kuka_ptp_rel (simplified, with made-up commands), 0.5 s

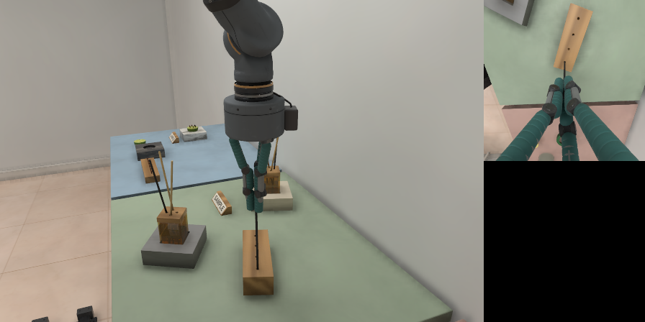R joints 1 -25 55 82 -12 49 60, 620 187 194, 1 2 -100, 75 66 2, 3. Torso joints 971. Camera 418 -362 505, 29 89 -36, 95 -32 -3

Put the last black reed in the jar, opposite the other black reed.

PTP_REL {A1 -0.61, A2 0.58, A3 -6.43, A4 0.17, A5 -2.29, A6 7.41, A7 -1.98}
GRIP(0.0)
